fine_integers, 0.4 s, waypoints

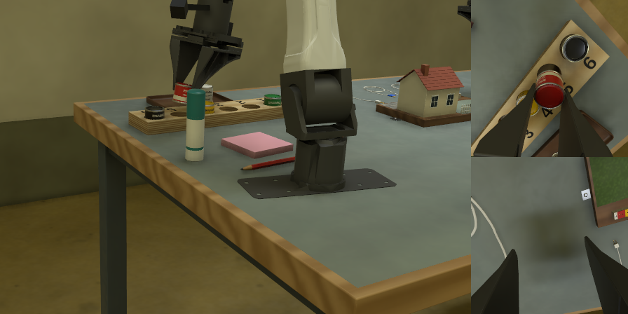R 399 -296 117, -3 -1 -100, -8 100 0, 75. L 350 393 67, -7 19 -98, 76 65 7, 31. Camera -628 684 285, 88 -35 -31, -35 -94 5
39913,-29572,11722,1239,-31080,86,7500,34978,39289,6749,-12428,-27191,-2102,3077

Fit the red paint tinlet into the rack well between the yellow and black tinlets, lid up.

39913,-29569,11722,1241,-31080,85,7500,35004,39362,6570,-12427,-27192,-2102,2704
